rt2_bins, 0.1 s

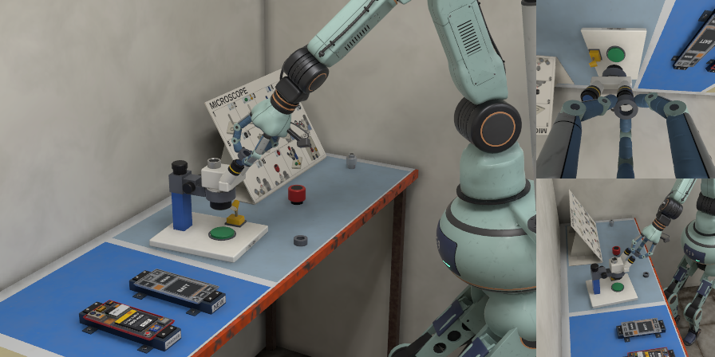R 504 -38 1012, 50 -28 -82, 78 55 29, 28, tips 0 -22 146, 19 11 146, -19 11 146. Base. Camera 616 1813 1683, -8 -93 -37, -100 9 -1

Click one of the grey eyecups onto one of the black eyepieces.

0 129 128 128 128 128 128 232 128 128 128 128 128 128 128 128 128 128 128 128
